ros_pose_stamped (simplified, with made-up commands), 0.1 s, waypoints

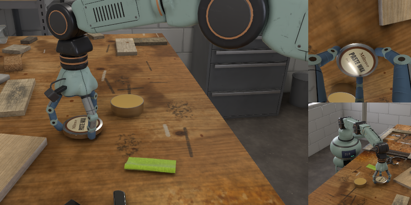R 688 110 22, 1 0 -100, 97 -23 1, 90, tips 0 -55 147, 40 23 146, -49 28 146. Camera 148 537 401, 54 -73 -43, -80 -60 1
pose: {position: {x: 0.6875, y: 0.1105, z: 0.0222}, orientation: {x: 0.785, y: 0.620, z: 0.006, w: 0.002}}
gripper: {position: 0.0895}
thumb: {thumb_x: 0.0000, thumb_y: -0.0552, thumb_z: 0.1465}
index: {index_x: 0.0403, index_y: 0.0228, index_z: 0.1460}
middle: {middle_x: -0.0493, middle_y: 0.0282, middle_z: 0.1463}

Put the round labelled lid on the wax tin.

pose: {position: {x: 0.6841, y: 0.1030, z: 0.0365}, orientation: {x: 0.777, y: 0.629, z: 0.005, w: 0.001}}
gripper: {position: 0.0747}
thumb: {thumb_x: 0.0000, thumb_y: -0.0331, thumb_z: 0.1439}
index: {index_x: 0.0124, index_y: 0.0070, index_z: 0.1374}
middle: {middle_x: -0.0188, middle_y: 0.0109, middle_z: 0.1413}
